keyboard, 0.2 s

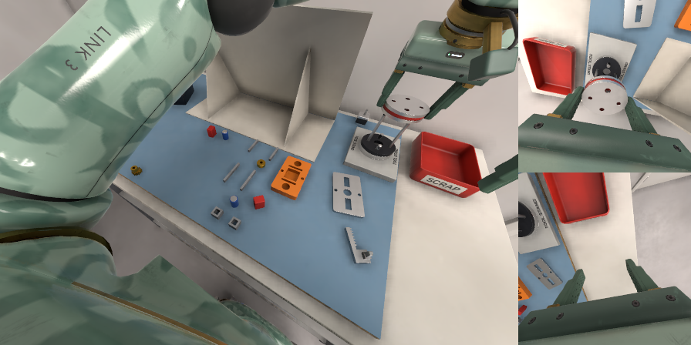R 368 204 119, 0 100 0, 87 0 -49, 74. L 284 182 308, 12 97 22, -86 -1 50, 74. Base. Head 30 52. Camera 327, 0 79 62, 100 0 0

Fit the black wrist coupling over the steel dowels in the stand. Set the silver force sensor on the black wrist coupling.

L> f3 x11
